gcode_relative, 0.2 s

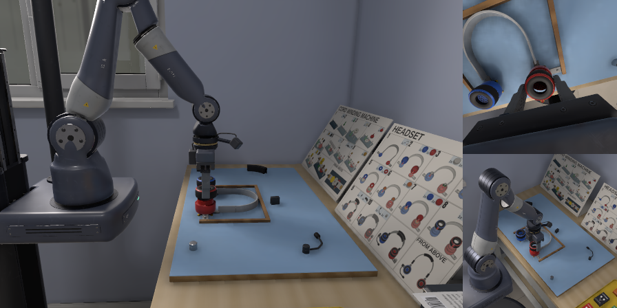R 377 28 84, 0 0 -100, 0 -100 0, 56. Base. Camera 396 -834 409, 6 97 -25, 100 -6 1

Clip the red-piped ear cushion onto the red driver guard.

G91 G1 X-1.4 Y0.2 Z-4.4 A0.0 B0.0 C0.0 S51.2
